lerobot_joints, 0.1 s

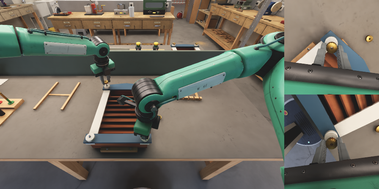R joints 104 20 -99 128 -83 79 -145, 362 -12 115, 1 0 -100, 95 -31 1, 25. L joints 115 30 -124 88 104 -71 90, 680 211 124, 12 10 -99, 64 -77 0, 25. Torso joints 607. Base. Head 0 44. Camera 138 1 541, 72 0 -70, 0 -100 0
{"right_j1.pos": 103.5, "right_j2.pos": 19.6, "right_j3.pos": -98.8, "right_j4.pos": 128.5, "right_j5.pos": -83.2, "right_j6.pos": 79.1, "right_j7.pos": -144.8, "right_grip.pos": 22, "left_j1.pos": 114.8, "left_j2.pos": 30.1, "left_j3.pos": -124.4, "left_j4.pos": 87.7, "left_j5.pos": 103.9, "left_j6.pos": -70.5, "left_j7.pos": 90.1, "left_grip.pos": 22, "t1.pos": 606.8, "forward.pos": 0.0, "left.pos": 0.0, "turn_left.pos": 0.0, "pan.pos": 0.1, "tilt.pos": 43.9}

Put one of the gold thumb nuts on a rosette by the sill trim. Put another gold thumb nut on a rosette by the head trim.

{"right_j1.pos": 103.1, "right_j2.pos": 19.2, "right_j3.pos": -99.4, "right_j4.pos": 128.5, "right_j5.pos": -84.2, "right_j6.pos": 79.0, "right_j7.pos": -144.6, "right_grip.pos": 0, "left_j1.pos": 114.3, "left_j2.pos": 30.1, "left_j3.pos": -124.5, "left_j4.pos": 87.7, "left_j5.pos": 103.5, "left_j6.pos": -70.0, "left_j7.pos": 90.3, "left_grip.pos": 0, "t1.pos": 606.8, "forward.pos": 0.0, "left.pos": 0.2, "turn_left.pos": 0.0, "pan.pos": 0.2, "tilt.pos": 43.9}
